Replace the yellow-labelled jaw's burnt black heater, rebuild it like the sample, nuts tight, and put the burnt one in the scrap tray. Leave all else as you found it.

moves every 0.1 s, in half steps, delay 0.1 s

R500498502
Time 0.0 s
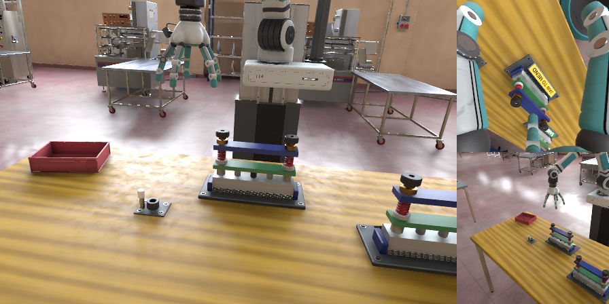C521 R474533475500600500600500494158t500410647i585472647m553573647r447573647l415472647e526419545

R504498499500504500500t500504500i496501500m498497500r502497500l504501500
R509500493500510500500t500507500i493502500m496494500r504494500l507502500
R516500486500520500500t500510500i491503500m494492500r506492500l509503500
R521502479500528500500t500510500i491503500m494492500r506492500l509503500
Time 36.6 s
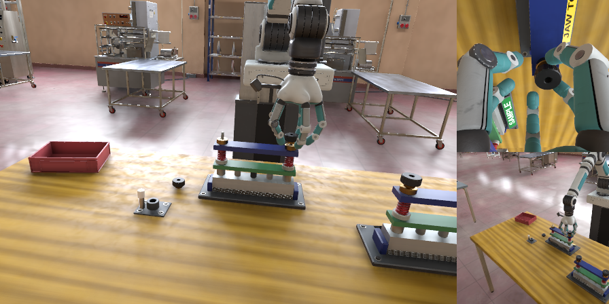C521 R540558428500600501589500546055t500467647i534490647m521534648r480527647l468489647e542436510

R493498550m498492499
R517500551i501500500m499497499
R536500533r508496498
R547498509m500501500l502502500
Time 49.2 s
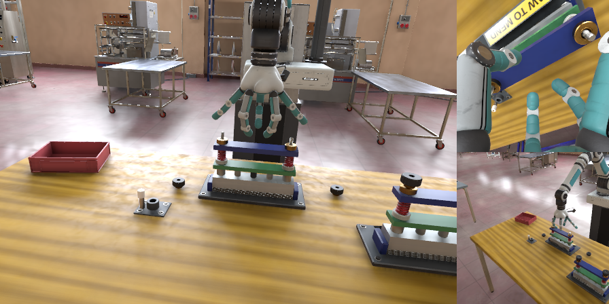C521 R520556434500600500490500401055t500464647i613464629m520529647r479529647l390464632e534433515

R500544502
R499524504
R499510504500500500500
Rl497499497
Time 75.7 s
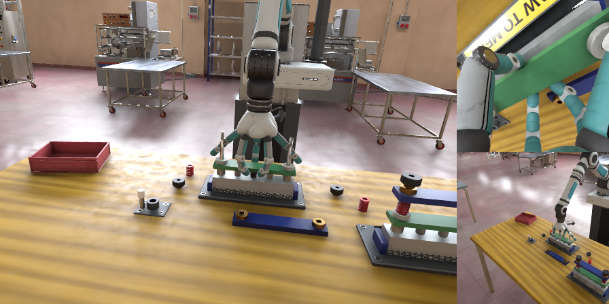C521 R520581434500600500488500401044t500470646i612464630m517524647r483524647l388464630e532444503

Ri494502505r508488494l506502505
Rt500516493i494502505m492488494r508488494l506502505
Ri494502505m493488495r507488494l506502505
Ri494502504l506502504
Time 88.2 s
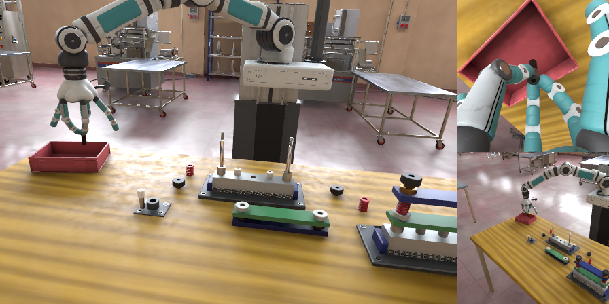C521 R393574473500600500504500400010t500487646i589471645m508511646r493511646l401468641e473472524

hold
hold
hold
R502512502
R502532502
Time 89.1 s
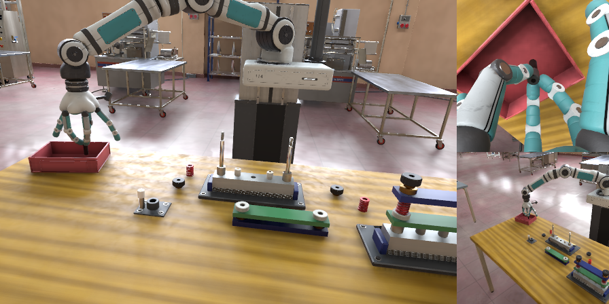C521 R394584473500600500504500400010t500487646i589471645m508511646r493511646l401468641e472478523

hold
R502500502
R502498502
hold
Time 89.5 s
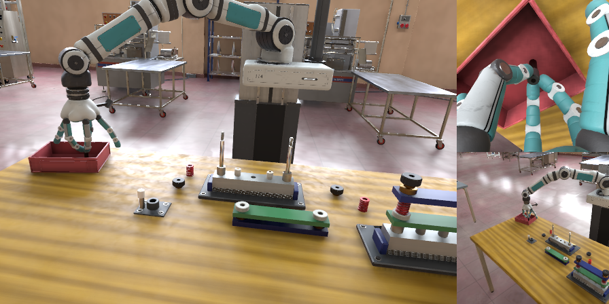C521 R394588473500600500504500400010t500487646i589471645m508511646r493511646l401468641e471480522

hold
hold
Rt500511494m494490494r506492495
R502498502t500499500m500499500r500499500
Rm500501500r500501500
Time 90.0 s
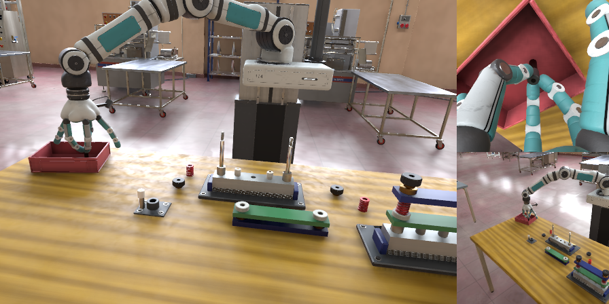C521 R394588473500600500504500400011t500487646i589471645m508511647r493511646l401468641e471480522

Rr500501499
Rt500500499m500501499r500501499
Rm501501499
Rt500496499i502499499m503504499r497504499l499500499
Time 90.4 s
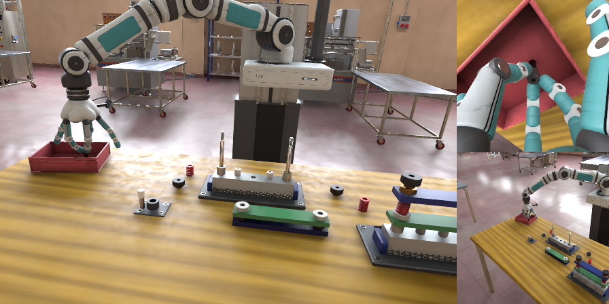C521 R394589473500600500504500400015t500485647i589471645m509513647r492512646l401468641e471480522

R504490503t500491499i512496493m505507499r495506500l493498495
R504466503t500493500i516495490m504505500l492497494
R505442497t500496501i515495490r497504501l491497493
R521434479500502500500i511496492m501501501
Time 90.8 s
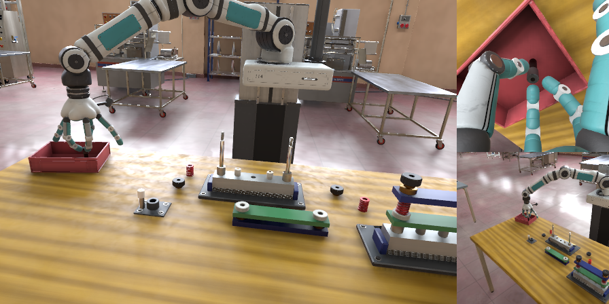C521 R394586473500600500504500400028t500477646i598468640m513518646r488517646l396466637e471478523

R544440460500504500500i508497494l496498496
R559456441500504500500i506498495l496499496
R566470432500504500500i504499496
R570482429500506498500
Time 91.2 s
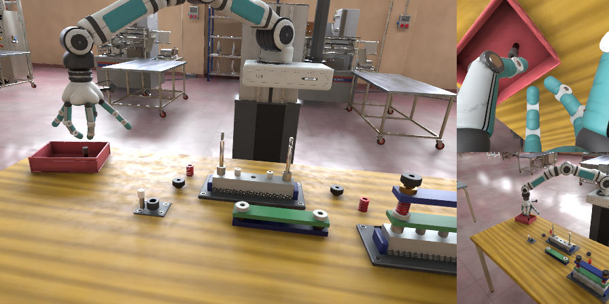C521 R402574465499600500502500400031t500476647i610464631m514519647r487519646l392465633e477469520

R570484429498506500500
R570490429500504500500
R570492429500504500500
R571496427500506500500
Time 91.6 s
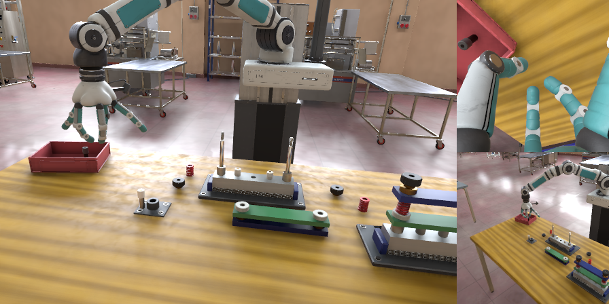C521 R417571449500600500498500400031t500476647i612464629m514519647r487519646l392465633e484466513

R570496429498506500500
R570500429498504500500
R570502429500504500500
R570504429500506498500
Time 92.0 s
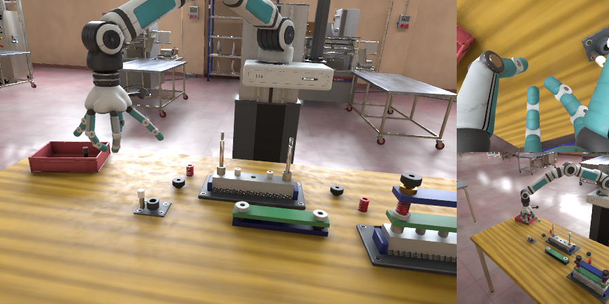C521 R432571433499600500494500400031t500476647i612464629m514519647r487519646l392465633e492467506

R568506429498506500500
R566510432498504500500
R561512440500504500500
R544516458500504500500
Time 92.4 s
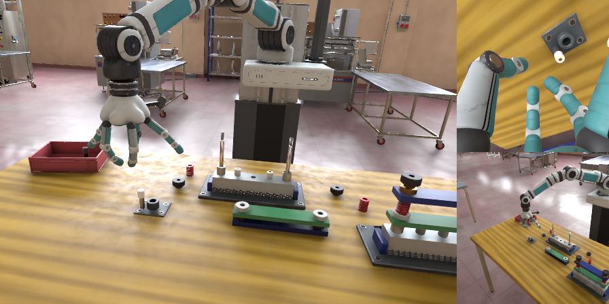C521 R447573417500600500490500400031t500476647i612464629m514519647r487519646l392465633e498474498

R526514475
R512506489
hold
hold
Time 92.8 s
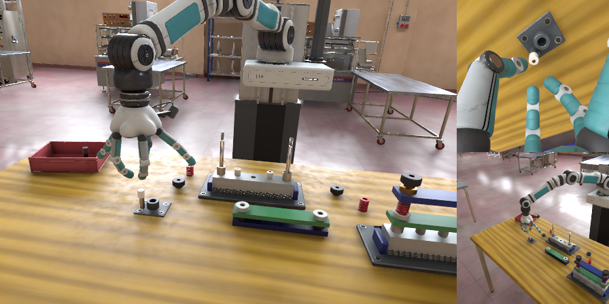C521 R453576411500600501488501401031t500476647i612464629m514519647r487519646l392465633e501479494

R500498502
R500502502
R502514502
R502528502
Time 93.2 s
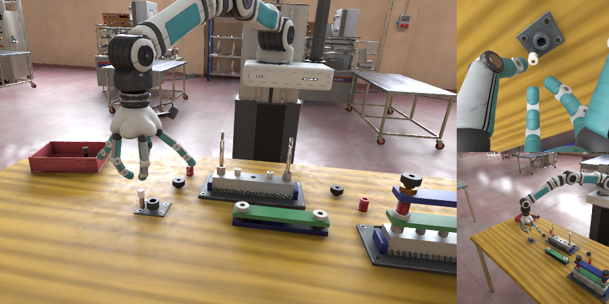C521 R453577411500600500488500401031t500476647i612464629m514519647r487519646l392465633e501479494

R502542502
R502548502
R500538502
R500524502
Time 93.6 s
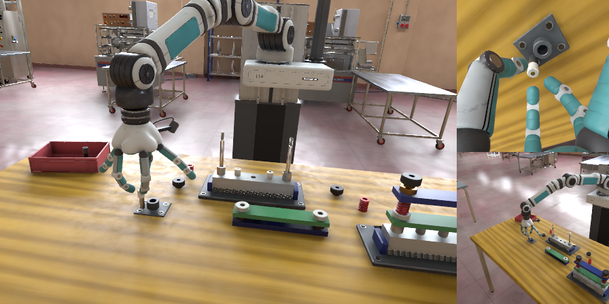C521 R453586411500600501488501401031t500476647i612464629m514519647r487519646l392465633e500485493

hold
R502502502
R502498502
hold
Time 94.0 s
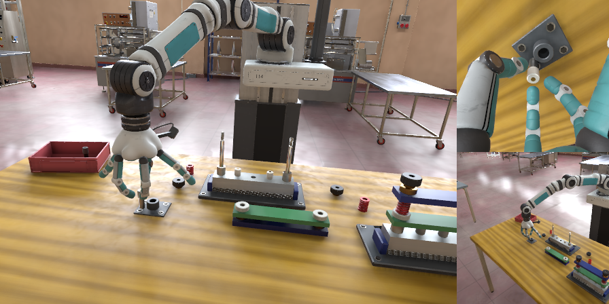C521 R453588410500600500488500401031t500476647i612464629m514519647r487519646l392465633e500487493

Rt500502500m499498500r500499501l495498496
Rt500505500m497496500r502497501
R502498502t500505500m497496500r503496500
Rt500505500m497496500r504495500
Rt500505500m497495500r504495500
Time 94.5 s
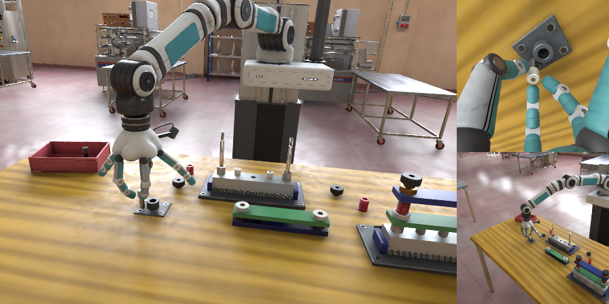C521 R453588411500600500488500401024t500481647i612464629m512516647r488517647l388464630e500487493

R502498502t500505500m497495500r503495500
Rt500505500m496495500r504495500
Rt500502499
Rt500506496i500500501m496495496r504495496l502500502
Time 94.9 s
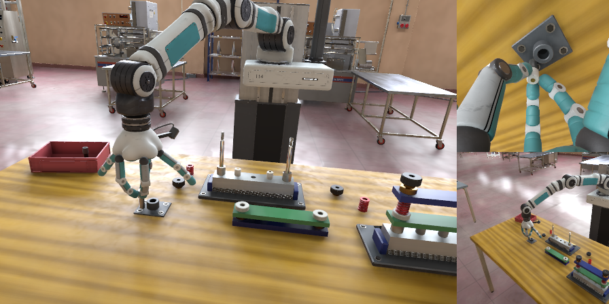C521 R453588411500600500488500401014t500485647i612464629m509512648r491512648l387463629e500487493

Rt500512492i498501502m493491492r507491492l506502505
Rt500517489i494502505m491488490r509488490
Rt500516490i494502505l506502505
Rt500515491i494502505l506502505
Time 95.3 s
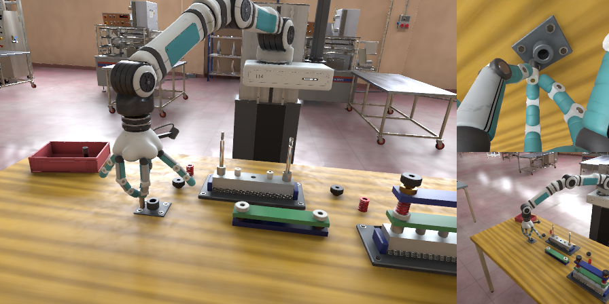C521 R453589411500600500488500401011t500486646i610465631m508511646r492511646l392465633e500487493

Ri494502505l506502505
R502496502i494502505l506502504
R502488502i494502504l506502504
R502478502i493502504l506502504
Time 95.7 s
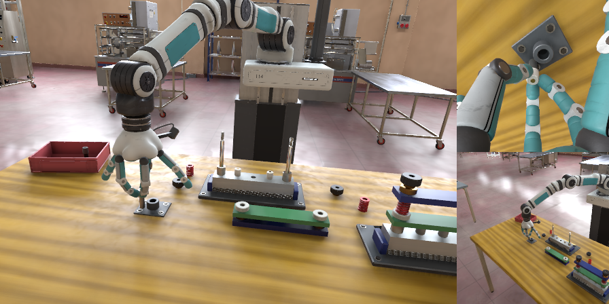C521 R453589411500600500488500401011t500487646i603467637m508511646r492511646l399467639e500487493

R502466502i493502504l507502504
R503452505i493502504
R519428509i493502504
R540412516i494502503l503501502
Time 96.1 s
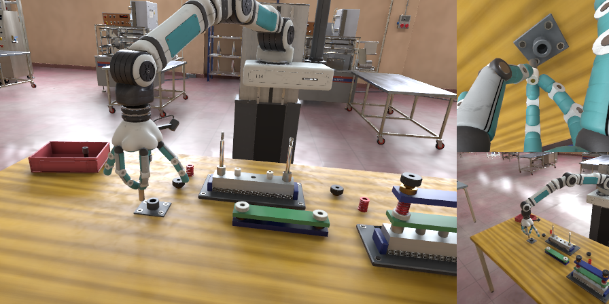C521 R453582411500600500488500401011t500487646i595469642m508511646r492511646l406469643e501482494

R563414523
R579428529
R588442532
R594450535l499500499
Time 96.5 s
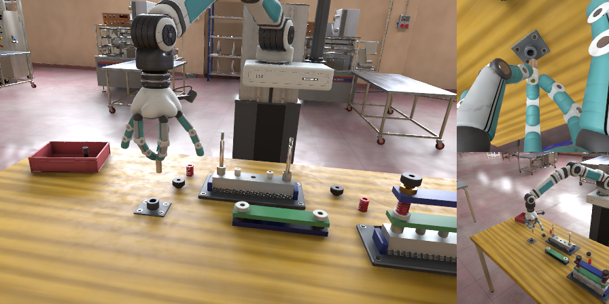C521 R466565415499600500489500401011t500487646i590471645m508511646r492511646l409470645e508461499

R598456536
R600462536
R602470538l502501501
R602474538
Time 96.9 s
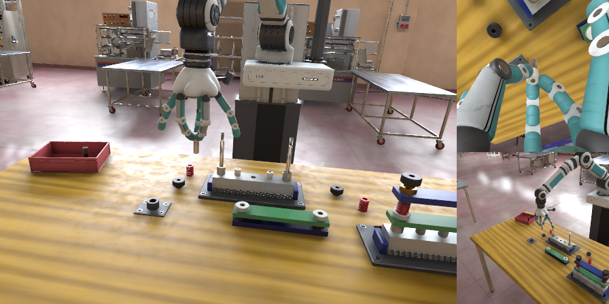C521 R487555423499600500488500401011t500487646i589471645m508511646r492511646l408470644e519444507

R602480538
R602490538
R594512535
R581536529
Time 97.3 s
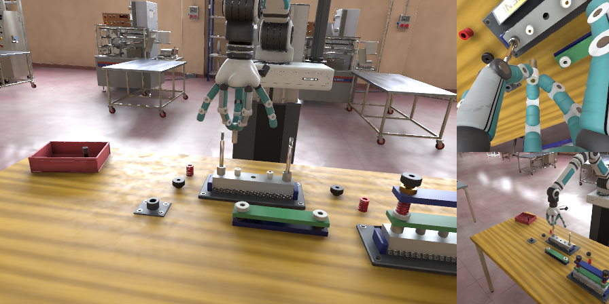C521 R509552431499600500488500401011t500487646i589471645m508511646r492511646l410471645e530434514

R548566519
R515588508
R498584502
R496560501
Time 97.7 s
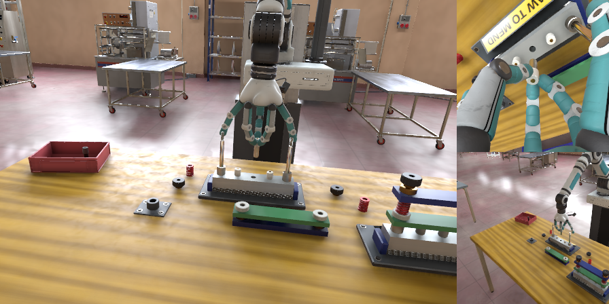C521 R521565435499600500488500401011t500487646i589471645m508511646r492511646l410471645e534436511

R499528504
R499506504
hold
hold
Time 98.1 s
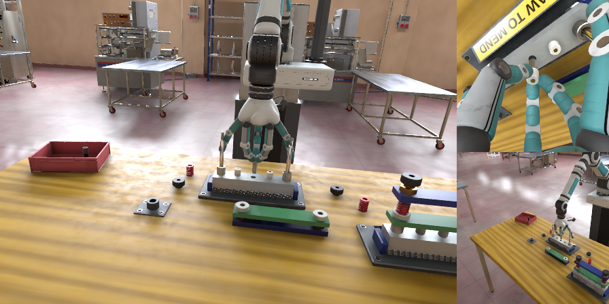C521 R521574435500600500488500401011t500487646i589471645m508511646r492511646l410471645e533440507

hold
hold
R496500501
hold
hold
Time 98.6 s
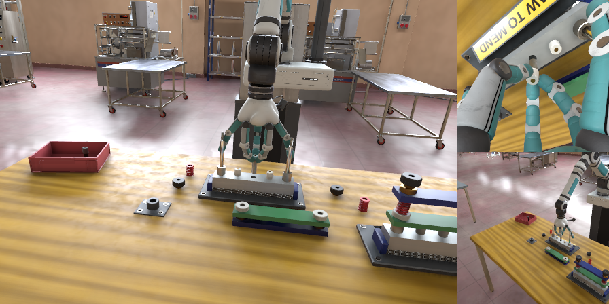C521 R520574435500600500488500401011t500487646i589471645m508511646r492511646l410471645e533440507

hold
R500504502
R500512502
R500514502
R498510502
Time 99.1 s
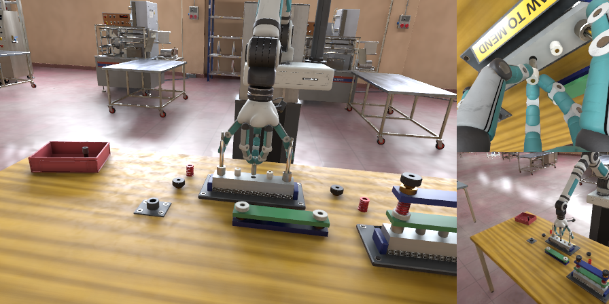C521 R520575435500600500488500401011t500487646i589471645m508511646r492511646l410471645e532441506

R498508502
R499508504
hold
R500502502
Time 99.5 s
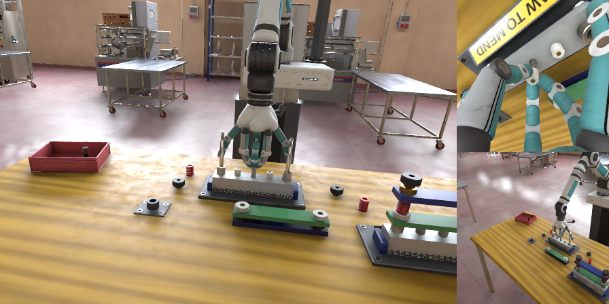C521 R520578435500600500488500401011t500487646i589471645m508511646r492511646l410471645e532442505

hold
hold
R499508504t500518489i501500500m490486490r510486490l500500499
R499514504t500527480m485479482r515479482l499499499
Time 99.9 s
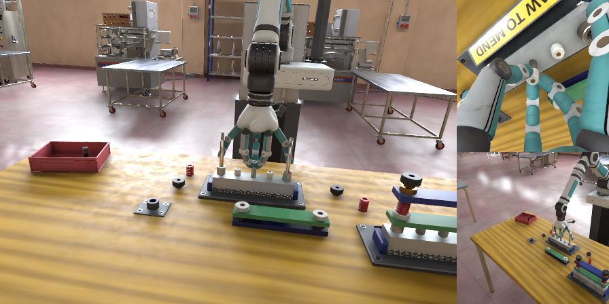C521 R520578435500600500488500401011t500487646i589471645m508511646r492511646l410471645e532442505

R499520504t500529478m483477480r517477480l499500499
R499526504i499500500
R499530506t500529478r517477480l501500500
R499530506
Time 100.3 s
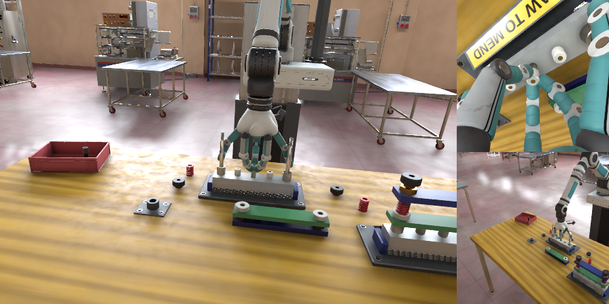C521 R520581435500600500488500401010t500487645i590471645m508510646r492511646l410471644e532444503

R499526506
R499522506
R499522506
R499526506
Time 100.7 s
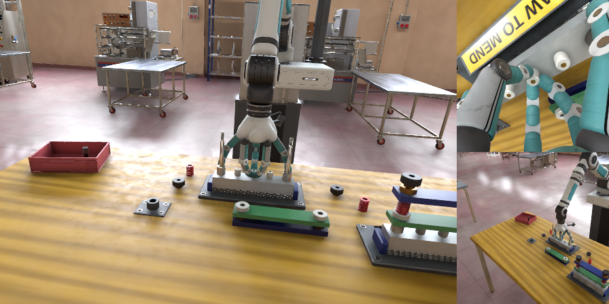C521 R520585435500600499488499401010t500488645i589471645m509510646r492511646l411471645e532445502

R499528506
R499524506
R499512504
R500500502
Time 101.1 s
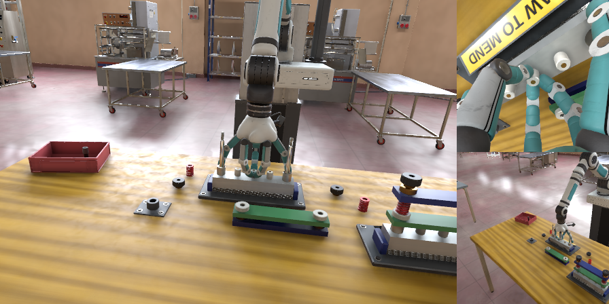C521 R520585435500600499488499401010t500488645i589471645m509510646r492510646l411471645e532446501

R500498502
R498498502
hold
hold
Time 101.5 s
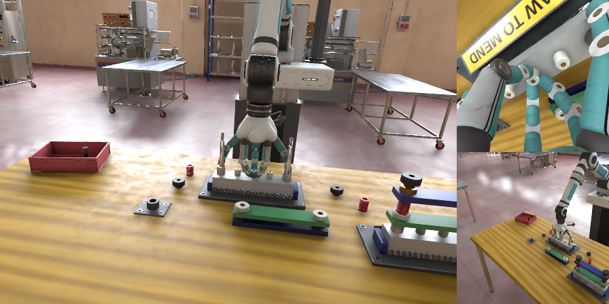C521 R520584435500600500488500401010t500488645i589471645m509510646r492511646l411471645e532445502

R500500502t500523484m486482486r513482486
Rt500508496m495494496r505493496
R500502502t500499500m501500500r500501500
hold
Rt500500499m500500499r500500499
Rt500500499m500501499r500500499
R500500502t500497500i503499499m502503500r498503500l497499499
R500494502t500492500i510497495m504507500r495507500l490497495
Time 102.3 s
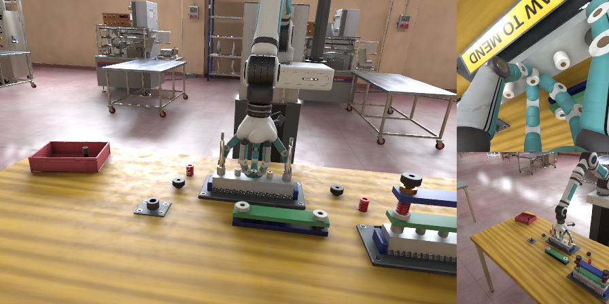C521 R520584435500600500488500401015t500485645i589471645m510512646r491512646l411471645e532445502

R500474502t500487500i513496492m506510500r492510500l487496493
R498448502t500488501i513496492m506510501r493510501l487496492
R498422502t500489501i512496491m507510501r493509501l488496492
R499406504t500491501i510497492m506508501r494508501l490497492
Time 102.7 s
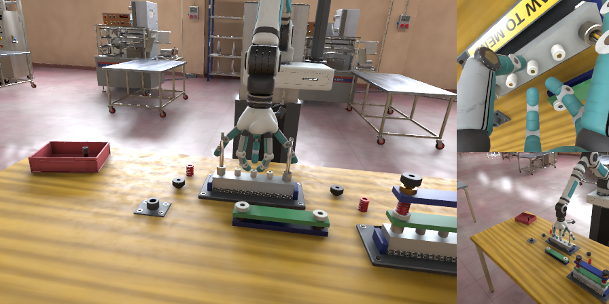C521 R520577435500600500488500401040t500471646i604467637m516522646r484522646l397466637e532442504

R500398502i507498494l493498494
R500400498m502503500r498503500
R507410479l496499496
R516428456i501499499
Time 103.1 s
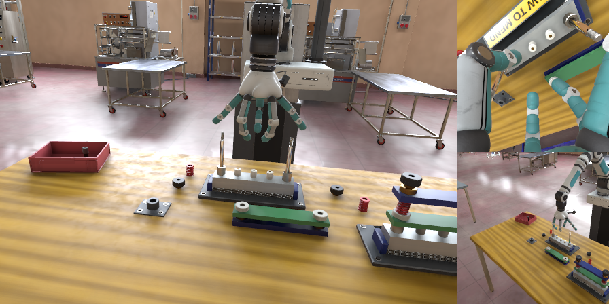C521 R520556434500600500488500401055t500464647i612464630m521528647r479528647l391465633e534433514

R526472431
R530514415
R530544413
R529558421
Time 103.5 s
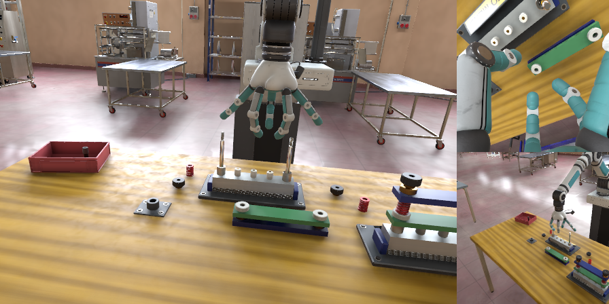C521 R526552418500600501488501401055t500464647i612463629m521529647r479528647l391465633e536438508

R525572433
R522580441
R514586454
R511584467
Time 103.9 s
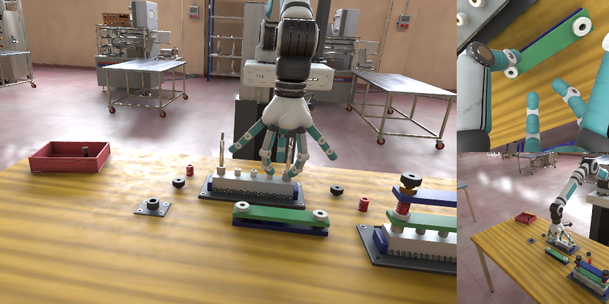C521 R532568403500600501488501401055t500464647i612463629m521529647r479528647l391465633e538455494

R506568485
R501546494
R498520500
R498504502
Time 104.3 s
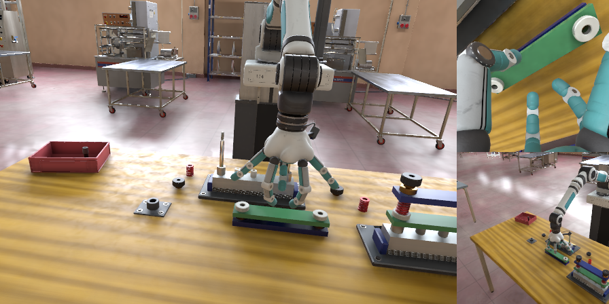C521 R533582400500600501488501401055t500464647i612463629m521529647r479528647l391465633e539467488

hold
hold
R500514502
R500530502
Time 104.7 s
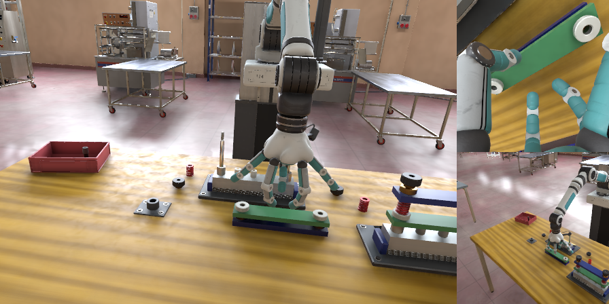C521 R533582400500600500488500401055t500464647i612463629m521529647r479528647l391465633e538467487

R500544502
R498546502
R499538504500502500500
R500522502
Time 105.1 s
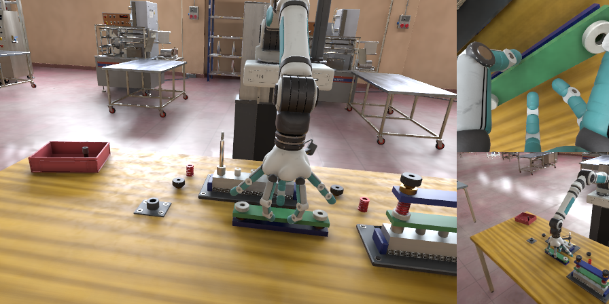C521 R533592400500600501488501401055t500464647i612463629m521529647r479528647l391465633e538472485

R500510502498500500500
hold
hold
hold
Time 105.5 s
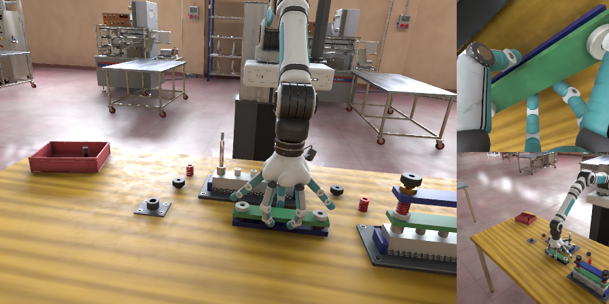C521 R534594400500600500488500401055t500464647i612463629m521529647r479528647l391465633e538474485

R498498502t500504500m498497500r503497500
R498500502t500506500m497496500r504495500
R498500502m497496500
Rt500506500m497496500r503495500
Rt500501500m497495500r500499500
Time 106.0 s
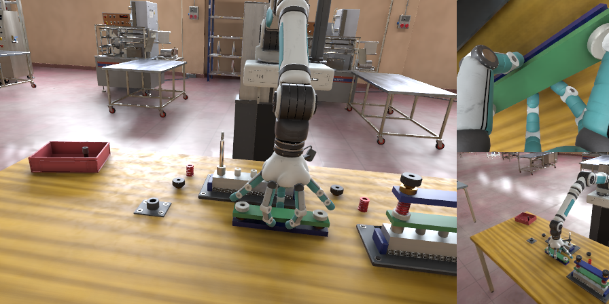C521 R533594400500600500488500401047t500469647i612463629m519526647r482525647l391465633e538475485

Rt500502499m499499499r501498499
Rt500508496i498501502m496495497r505493496l498499498
Rt500515493i494502505m493491494r508489494l501500500
Rt500518492i494502505m491488494r510487493l504501503
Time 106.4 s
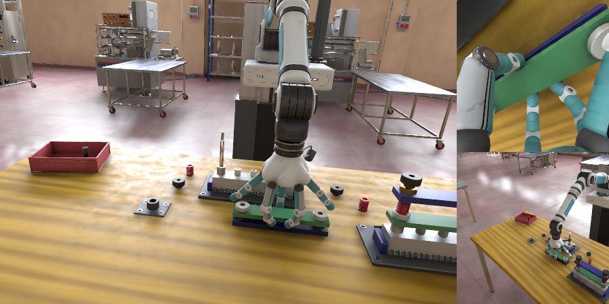C521 R533595400500600500488500401043t500470647i612464630m517524646r483524647l391465633e538475485

Ri494502505m492488494r509487494l505502504
Ri494502505r508487494l503501503
Ri494502505l502500501
Ri494502504r507487494l501500500
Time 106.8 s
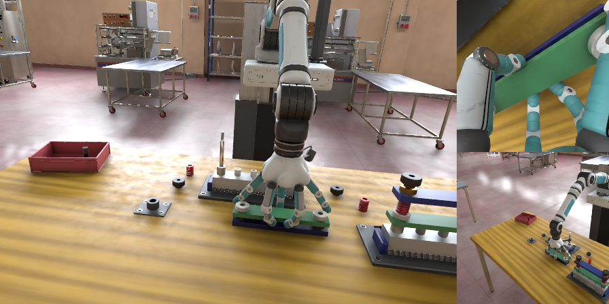C521 R533595400500600500488500401041t500471646i604466637m516524646r484524646l399467639e538475485

R498492502i494502504m493488495l502501501
R498472502i494502504l505502503
R498446502i493502504l506502503
R497418506
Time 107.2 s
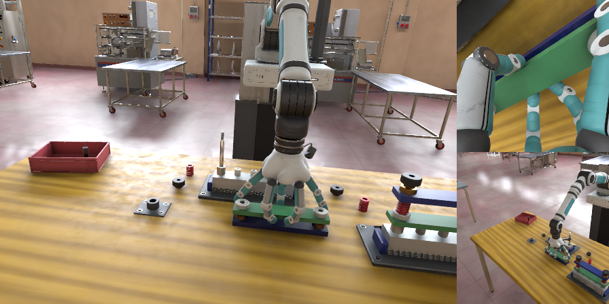C521 R533591400500600500488500401041t500471646i597468641m516524646r484524646l402468641e538473485

R496402514m494487494l505502503
R491394523i497502502r507486494l506502503
R487396535
R481404550
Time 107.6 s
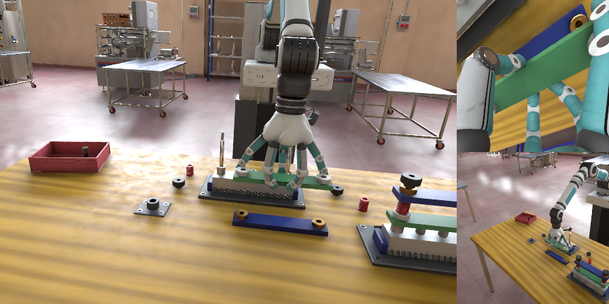C521 R532571403500600500488499401042t500471646i594469643m517524646r484524647l406469643e538460491

R475416563
R469432577
R466446586
R465468590
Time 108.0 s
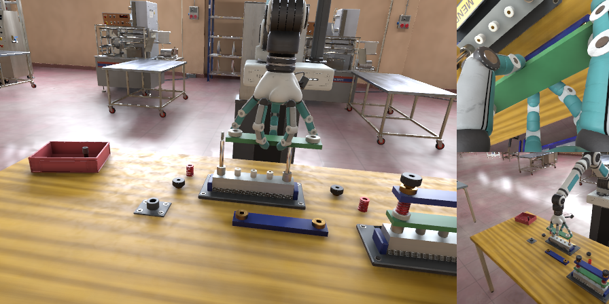C521 R527555417500600499488499401042t500471646i594469643m517524646r484524647l408469643e537442504

R466486586
R475504565
R484514540i498501501r506485494
R494512517
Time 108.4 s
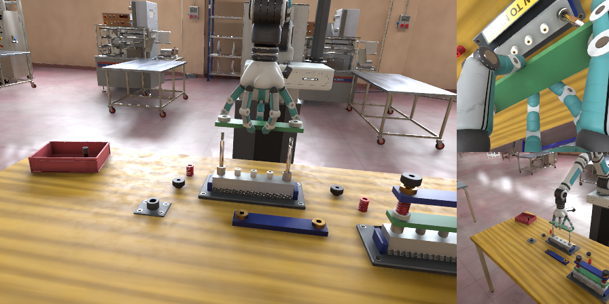C521 R520553433500600499488499401042t500471646i594469643m517524646r484524647l408469643e534432516

hold
R500496502
hold
hold
hold
